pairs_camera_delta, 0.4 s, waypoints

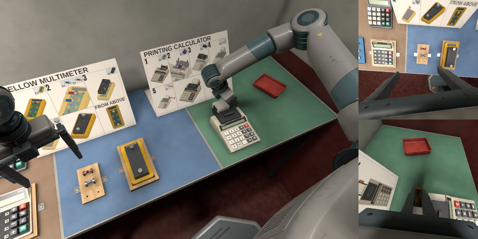R 258 -85 1003, 52 31 80, 41 73 -54, 20. L -342 130 570, -1 60 80, 80 -47 37, 128. Base. Camera 792, 1 -60 -80

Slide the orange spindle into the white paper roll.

R: position x=-1 y=+1 z=+0 grip=+14 | L: position x=+0 y=+0 z=+0 rotation rx=+0.0 ry=+0.0 rz=+0.0 | base forward=+0 left=+0 turn_left=+0.0
